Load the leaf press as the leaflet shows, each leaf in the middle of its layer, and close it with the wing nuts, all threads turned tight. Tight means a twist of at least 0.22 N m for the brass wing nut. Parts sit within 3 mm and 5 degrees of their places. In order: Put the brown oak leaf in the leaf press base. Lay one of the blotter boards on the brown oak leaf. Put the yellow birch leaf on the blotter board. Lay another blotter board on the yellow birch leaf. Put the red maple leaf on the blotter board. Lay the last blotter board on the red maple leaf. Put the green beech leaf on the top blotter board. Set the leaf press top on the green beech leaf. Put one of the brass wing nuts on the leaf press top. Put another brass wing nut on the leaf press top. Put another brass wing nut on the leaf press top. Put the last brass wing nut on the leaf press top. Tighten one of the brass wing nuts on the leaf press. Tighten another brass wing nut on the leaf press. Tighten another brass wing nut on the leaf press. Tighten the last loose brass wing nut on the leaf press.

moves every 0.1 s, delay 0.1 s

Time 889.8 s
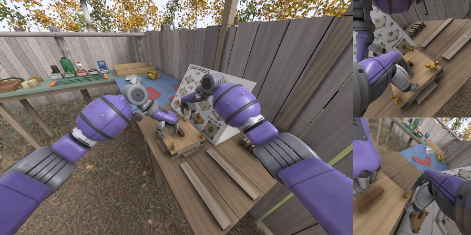C535 R513582374498600503438496579028t515517624i515576625m506543574r490540566e563559294 L491588344500600501404500474014t515474624i515433625m506456574r490460566e423564287 E500535

R497495498i500501500
R497498499 Lt500502501
Lt500501501
hold
hold
R495508495i500499500
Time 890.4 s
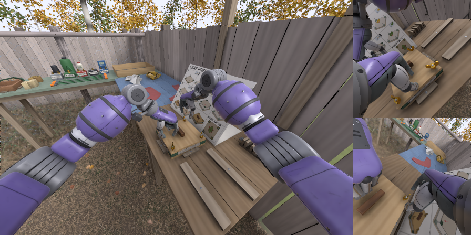C535 R512579374498600503438496579028t515517624i515577625m506543574r490540566e562558294 L491588344500600501404500474014t515474624i515432625m506456574r490460566e423564287 E500535

R491515490
R493520492 Lt500501501
R498520499
R502514503
R505506505
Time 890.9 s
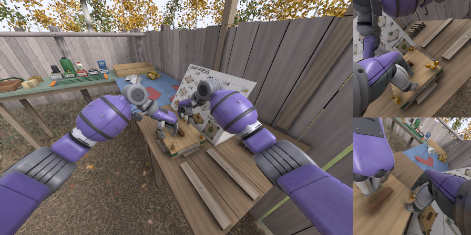C535 R509587371498600503438496579027t515517624i515576626m506543574r490540566e563563292 L491588344500600501404500474014t515474625i515432625m506456574r490460566e423564287 E500535

R507501505 Lt500501500
R507500505
R504500504 Li501501500
R502501503
hold
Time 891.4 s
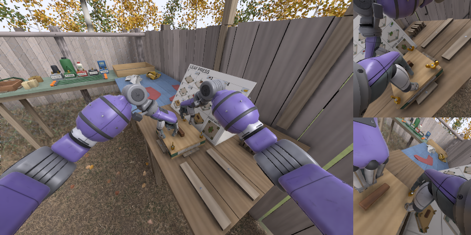C535 R512587372498600503438496579027t515517624i515576626m506543574r490540566e563563292 L491588344500600501404500474014t515474624i515432625m506456574r490460566e423564287 E500535

hold
R503500503
R507501504
R510501504i499500500 Li500501500
R511501503
R510501503 Li499501500
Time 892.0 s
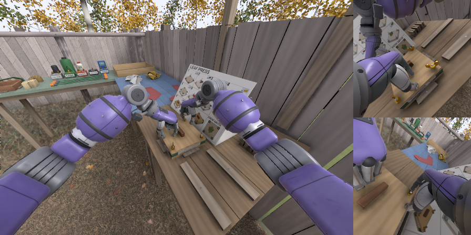C535 R513587373497600503438496578028t515517624i517577626m506543574r490540566e564562292 L491588344500600501404501474014t515473624i516432625m506456574r490460566e423564287 E500535

hold
Ri496496499
Ri496495499 Li500501500
hold
R508502506i496494499 Lt501502501
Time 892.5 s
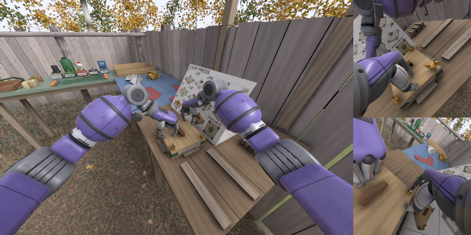C535 R514587373497600502437496577029t515517624i518580626m506543574r490540566e565562292 L491588344501600501403501474013t515473624i515433625m506456574r490460566e423564287 E500535

R510502507i496493499 Li500501500
R512502507
R514502505i496493498
hold
R512502505i495492498 Lt501503501
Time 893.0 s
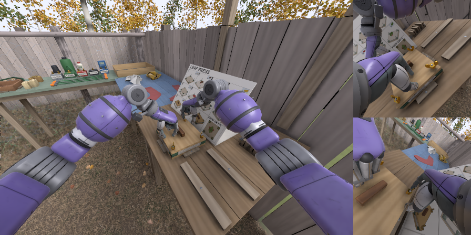C535 R515587373497600502436496577029t515517624i518579626m506543574r490540566e565562292 L491588344500600501403501474013t515472624i515432626m506456574r490460566e423564287 E500535

Ri495491499
Ri495490499 Lt501504501
Ri495489499 Lt501504500
R507501504 L500504500t501509500i500497499
R500501502i495488498 L500494500t501515500i500491499
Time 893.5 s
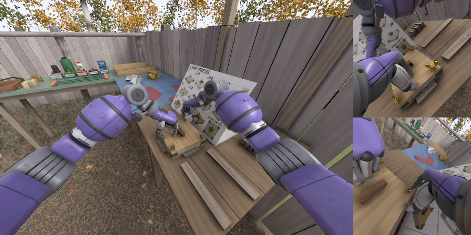C535 R515587373497600502436496577029t515517624i517579626m506543574r490540566e565562292 L491588344500600501404501474013t515473624i515433626m506456574r490460566e423564287 E500535

R495500501i495489498 L499482501499499500500t501515501i500489500
R493498500 L497473503500496500500t500507500i500493500
R494493499e499494503 L494478506500492500500t499498500i500499501
R496487499i497495499 L489488510500488499500e491493499
R499482498500499500500i498501500 L485497512501485499500t499496500
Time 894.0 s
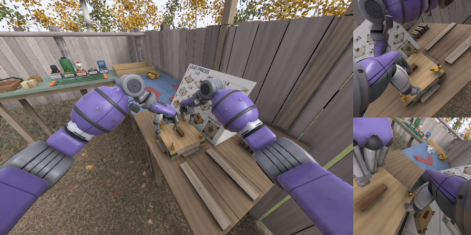C535 R512587373497600502438497578025t515517624i514571625m506543574r490540566e563561293 L490580345500600500405500470032t516487625i515423625m506456574r490460566e422560288 E500535

R501480494500497500500i500506501 L484501512501484499500
R503482487500493499500i500506501 L485500513501483499500
R506491478499487499500i501504500 L485500513500483499500
R507500473498484499500 L486501513500484499500
R508506473498485498500i500501500 L487501512501485499500
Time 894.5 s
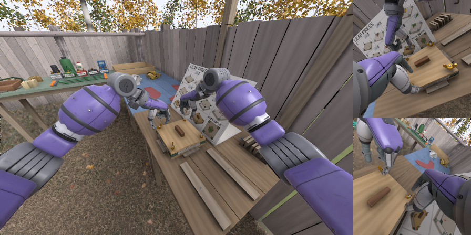C535 R512577367498600502430497571027t515518624i515575625m506543574r490540566e567559293 L481578352502600501419502442027t515483625i515424626m506456574r490460566e417559286 E500535

R505513478498488499500 L490500509501488500500
R502521488499492500500 L495499504
R502525495
R501521498
R500515500
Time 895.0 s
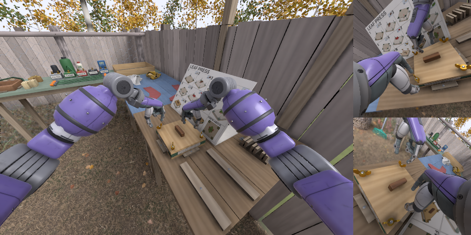C535 R515585358500600500418499557027t515517624i515576625m506543574r490540566e572565288 L477578356502600502430503429027t515483625i515424626m506456574r490460566e416560285 E500535

R499510500
R500509500499500499500
hold
Rt500501501
L500501501
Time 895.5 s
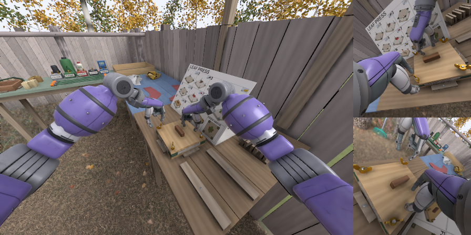C535 R515588358500600501418499557028t515517624i515575625m506543574r490540566e572566288 L477578356502600502429503429027t515483625i515424626m506456574r490460566e416560286 E500535

Ri500501501
hold
hold
Ri501502500 L500501502
hold
L500501502
Rt500501500i500502500
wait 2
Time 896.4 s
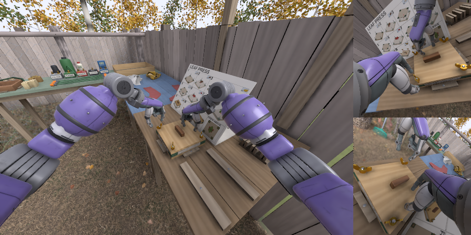C535 R515588358500600500418500557027t515517625i515576625m506543574r490540566e572566288 L477579356502600502429503429027t515483625i515424626m506456574r490460566e416560286 E500535

L493502503
L486504505
L484509506
L489515505
L494517503
L499515502
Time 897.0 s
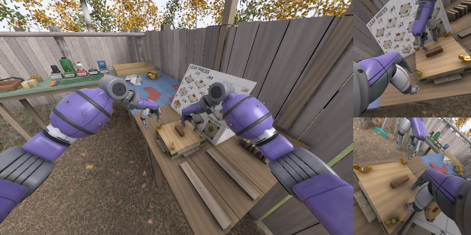C535 R515588358500600500418500557027t515517624i515576625m506543574r490540566e572566288 L472582358502600502429503429027t515483625i515424626m506456574r490460566e414561284 E500535

L509509502
L519505501
L521501495
L517500486
L508501480
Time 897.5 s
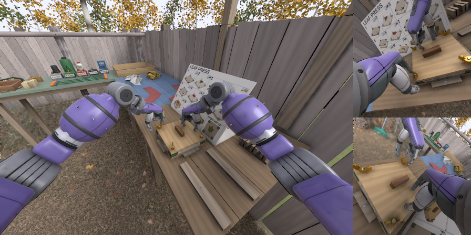C535 R515588358500600500418500557027t515517624i515576625m506543574r490540566e572566288 L476586358502600502430503429027t515483625i515424626m506456574r490460566e416563284 E500535

L497501478
Rt500501500 L485501484i501503499
L478501492e481497488
L477501505i499503499
L481501514i499500500
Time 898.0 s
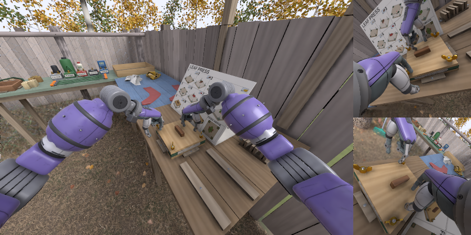C535 R515588358500600500418500557027t515518624i515576625m506543574r490540566e572566288 L474586348502600503429503429027t515483625i516424625m506456574r490460566e409565279 E500535

Ri500501501 L491500521
L501500524
L512501519
L519502513i500496501
L522501501i500495501
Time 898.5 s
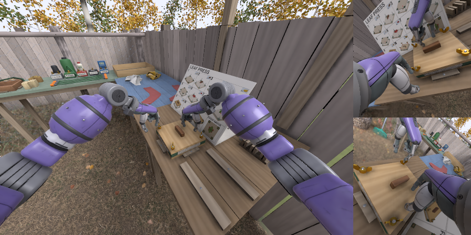C535 R515588359500600501418499557027t515517624i515576626m506543574r490540566e572566288 L470586357502600502429503429025t515482625i515427625m506456574r490460566e413563283 E500535

L521501490
L513501481
Rt500502500i499502500 L503502478
L490501481
L481501488i500502500
